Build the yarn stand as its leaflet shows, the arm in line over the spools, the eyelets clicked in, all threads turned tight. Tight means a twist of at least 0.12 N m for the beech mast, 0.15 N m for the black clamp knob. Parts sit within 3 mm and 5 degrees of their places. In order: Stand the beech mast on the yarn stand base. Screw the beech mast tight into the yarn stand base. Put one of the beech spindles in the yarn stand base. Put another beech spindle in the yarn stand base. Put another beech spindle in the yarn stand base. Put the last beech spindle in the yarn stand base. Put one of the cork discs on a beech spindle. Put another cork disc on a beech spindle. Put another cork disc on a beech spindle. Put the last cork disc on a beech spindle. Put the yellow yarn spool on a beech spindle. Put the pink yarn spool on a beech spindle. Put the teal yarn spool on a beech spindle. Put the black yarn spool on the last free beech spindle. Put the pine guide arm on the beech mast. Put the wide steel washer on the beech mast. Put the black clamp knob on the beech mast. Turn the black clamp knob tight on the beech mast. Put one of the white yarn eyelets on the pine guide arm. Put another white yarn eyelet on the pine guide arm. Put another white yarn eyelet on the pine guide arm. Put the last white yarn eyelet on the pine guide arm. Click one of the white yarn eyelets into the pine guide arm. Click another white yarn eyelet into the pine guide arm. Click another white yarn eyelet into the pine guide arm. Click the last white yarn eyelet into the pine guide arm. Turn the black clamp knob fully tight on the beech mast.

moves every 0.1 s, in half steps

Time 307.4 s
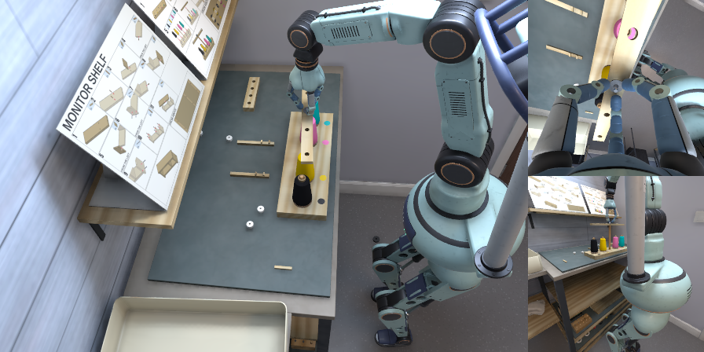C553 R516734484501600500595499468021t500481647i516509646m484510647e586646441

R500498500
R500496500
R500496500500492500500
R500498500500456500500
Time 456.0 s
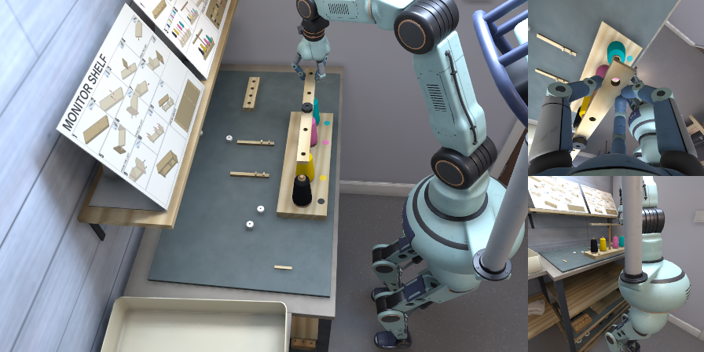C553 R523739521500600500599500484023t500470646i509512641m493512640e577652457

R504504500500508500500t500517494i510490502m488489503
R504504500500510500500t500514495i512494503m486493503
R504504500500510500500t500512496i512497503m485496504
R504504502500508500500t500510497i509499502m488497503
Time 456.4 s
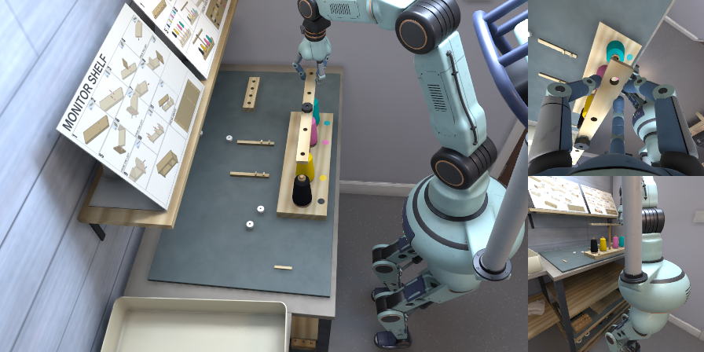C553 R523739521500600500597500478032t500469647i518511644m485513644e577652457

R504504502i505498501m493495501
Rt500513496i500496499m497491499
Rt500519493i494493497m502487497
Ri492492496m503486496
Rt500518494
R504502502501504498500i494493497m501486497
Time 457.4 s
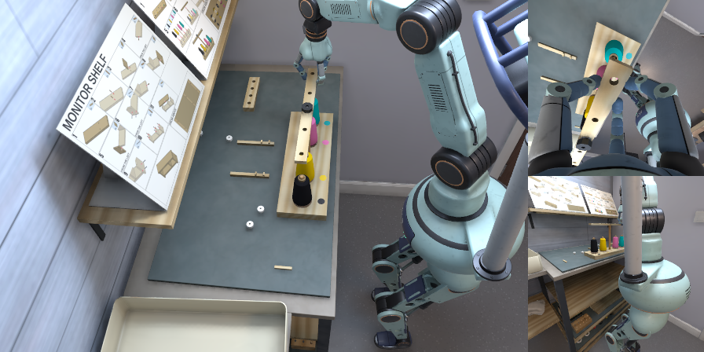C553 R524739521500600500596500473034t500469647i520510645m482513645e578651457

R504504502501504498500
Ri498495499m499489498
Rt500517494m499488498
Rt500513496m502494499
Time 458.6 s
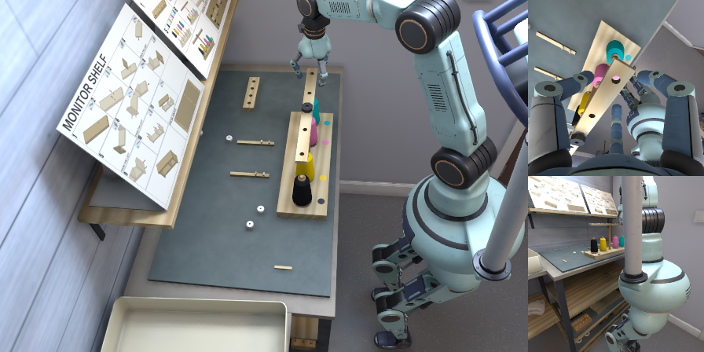C553 R524736521501600500599499486069t500457646i539522646m466521647e577652457

R500470500t500502500i499500500
R500468500
R500480500
hold
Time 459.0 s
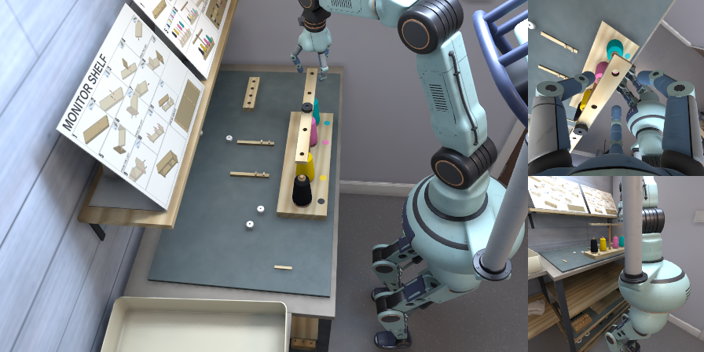C553 R524731521501600500599499486068t500458647i537521646m464521646e578651456

hold
hold
R481500484497500501500t500512500i490495500m510494500
R458500467496498503500
R438504453496496500500t500512500i490495500m510494500
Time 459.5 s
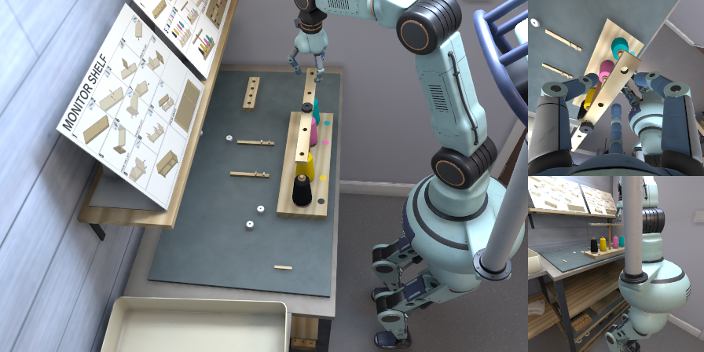C553 R519731518500600499599500486053t500467647i531518646m470518647e577651455

R427510440496494500500i496498500m504497500
R426522433496492500500t500503500i497498500m504497500
R431532431496492500500t500501500i499499500m500499500
R439544428496490498500t500505498i494497498m506496498
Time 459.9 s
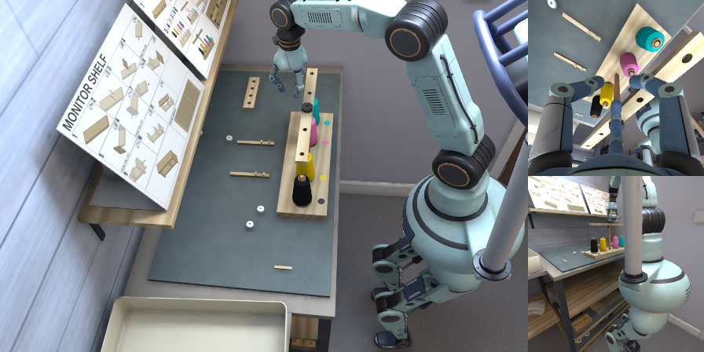C553 R504736503501600496600498492041t500472647i526515646m475514646e570654454

R450552429498488499500t500501500i497498500m501499500
R455560427500488500500t500504499i496498499m505497499
R462562426500488500500t500498501i500500501m499501501
R468562427500488500500
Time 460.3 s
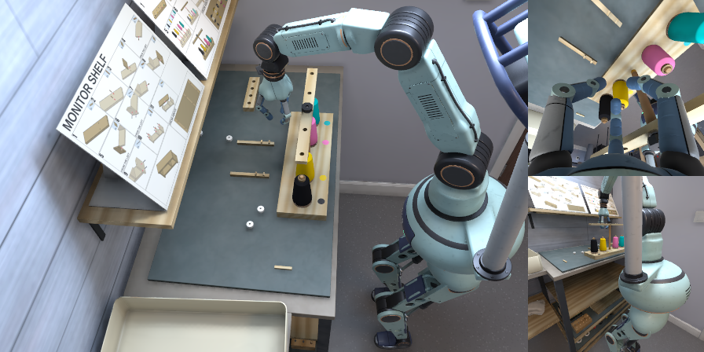C553 R494748487503600496600497501034t500475646i522513645m479512646e564656450

R471564426500486500500
R472564424502486501500
R473562423502486501500
R474560421502486501500
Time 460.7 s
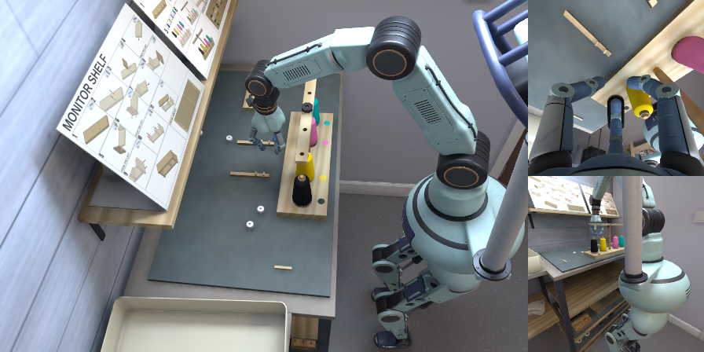C553 R488761472504600497599497510037t500473647i523513646m477513646e558659446

R474560421501488503500
R475558419501488503500
R473556418501486503500
R473558418500486504500
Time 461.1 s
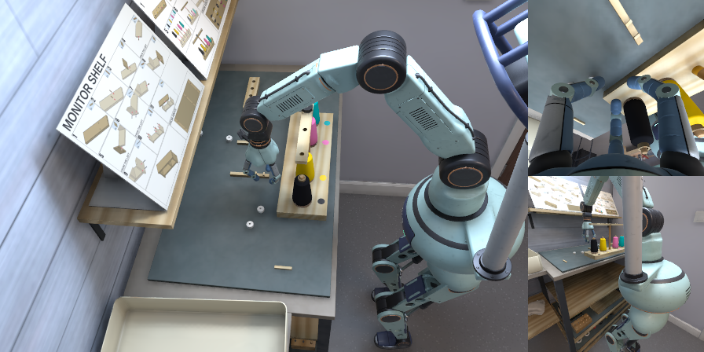C553 R483774455503600499598497520037t500473647i523513646m477513646e551663440

R474556425500488504500
R480550444500492504500
R487542467501496503500
R494524484499498502500
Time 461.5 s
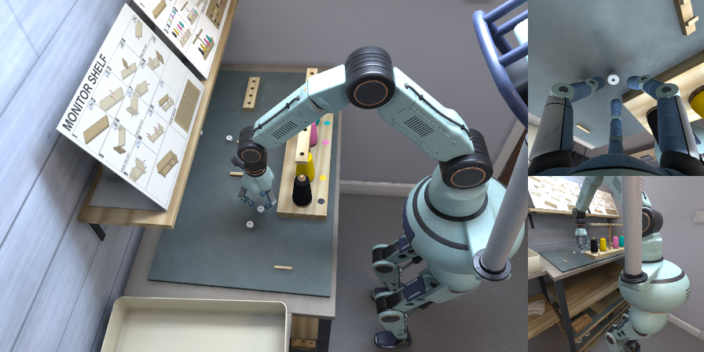C553 R478786440501600500596499528038t500473647i523513646m477513646e545669435

hold
R500500500
hold
R499502502
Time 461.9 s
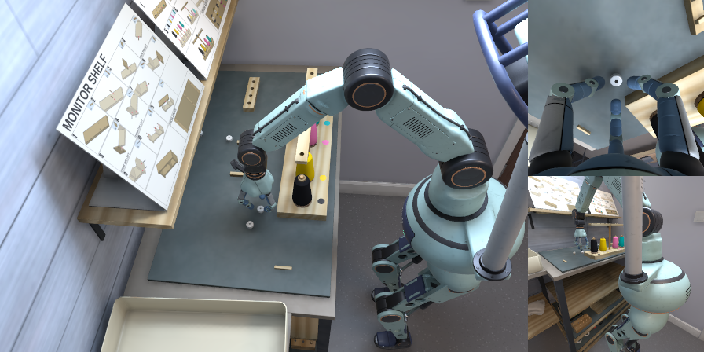C553 R478788439500600500596500528038t500473647i523513646m477513646e544669435

R499510502
R498522504
R499526502
R500526500
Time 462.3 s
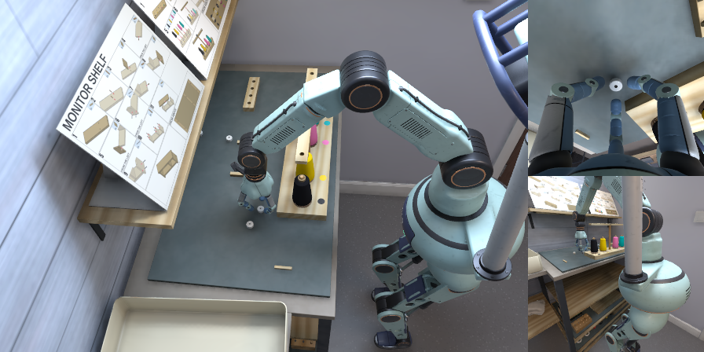C553 R477791440500600500596500528038t500473647i523513646m477513646e542671435

R500522500
R500516500
R500508500
hold
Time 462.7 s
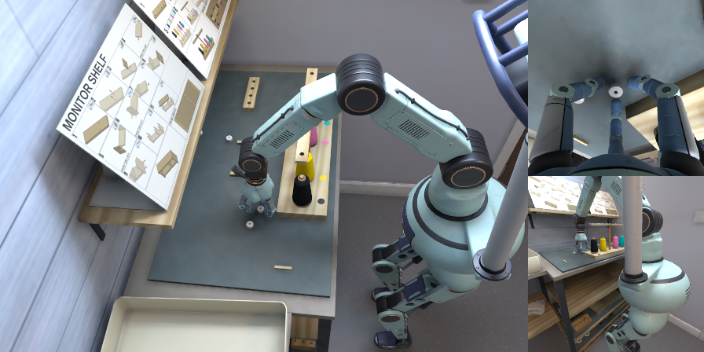C553 R477795440500600500596500528038t500473647i523513646m477513646e541673435

hold
Rt500506500i496497500m505497500
Rt500512500i490494500m510494500
Rt500512500m510494500
Rt500502499i498499499m503498499
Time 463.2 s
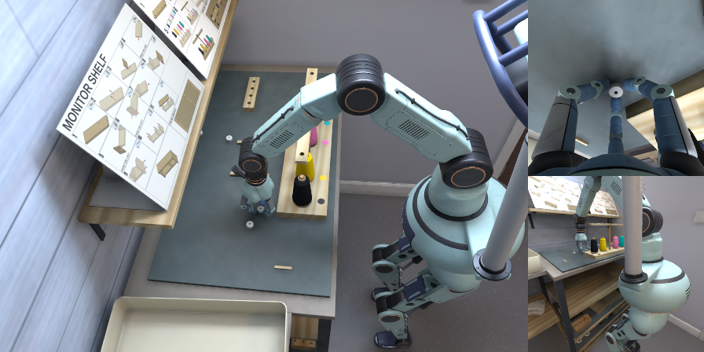C553 R477795440500600500596500528020t500483647i516509647m484509647e541673435

Rt500505498i494497497m507496497
Rt500508496i490495495m510494494
R500498500t500509496i489494495m511494494
R500486500m510494495
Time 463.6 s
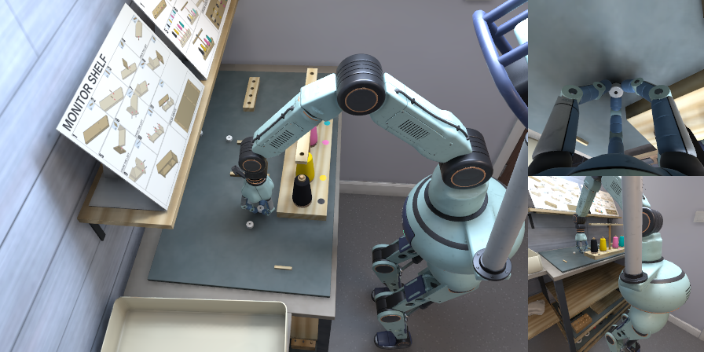C553 R477795440500600500596500528017t500484646i515509645m486508646e541673435

R500470500
R504446500502500501500
R510426498
R519412498504500500500
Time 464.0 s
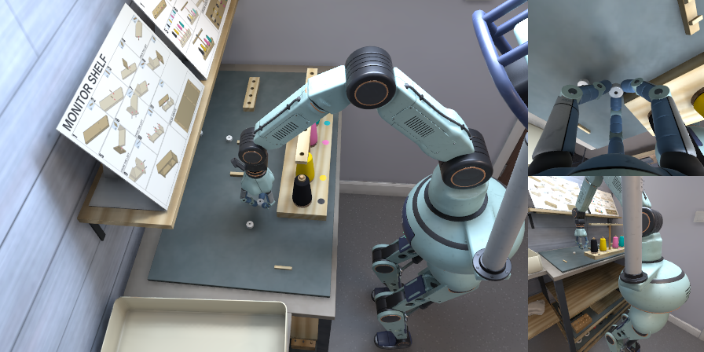C553 R478786440500600500596500528016t500484646i514508645m486508646e547667435

R524406501504502500500
R528406502
R529406505
R531408506500502500500
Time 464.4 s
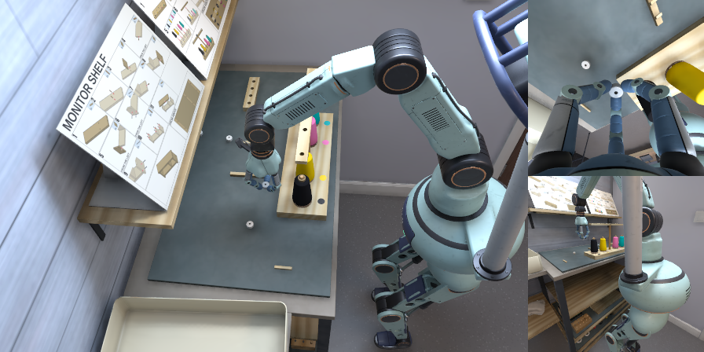C553 R484763440499600502596501527016t500484646i514508645m486508646e560656434

R535408506
R540408508
R543410512498500499500
R548416512494500499500
